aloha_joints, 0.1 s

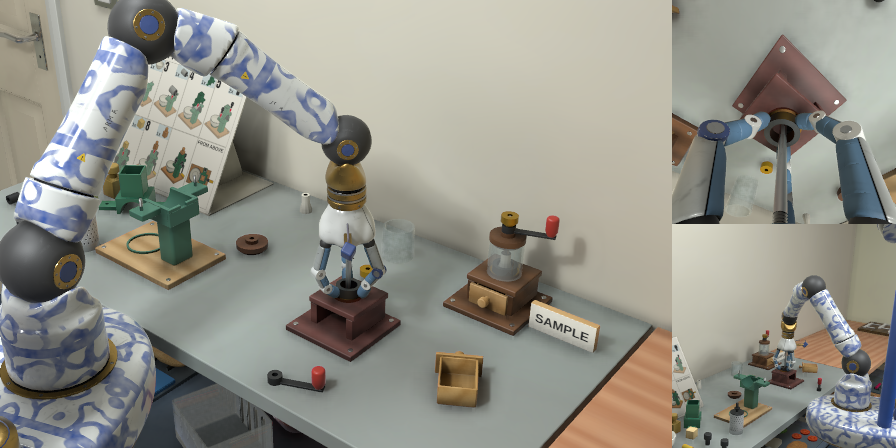R joints 13 33 -40 105 28 51 -148, 385 -315 937, 1 -1 -100, 15 99 -1, 36, tips 0 -27 146, 20 12 145, -25 14 147. Torso joints 538. Base. Camera -768 -728 1708, 82 31 -47, 35 -94 0
[0.228, 0.580, -0.705, 1.841, 0.481, 0.884, -2.580, 0.25, 0.000, -0.027, 0.146, 0.020, 0.012, 0.145, -0.025, 0.014, 0.147, 0.538, 0.000, 0.000, 0.000]

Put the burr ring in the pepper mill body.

[0.228, 0.580, -0.704, 1.842, 0.482, 0.881, -2.580, 0.27, 0.000, -0.028, 0.146, 0.021, 0.013, 0.145, -0.026, 0.015, 0.147, 0.538, 0.000, 0.000, 0.000]
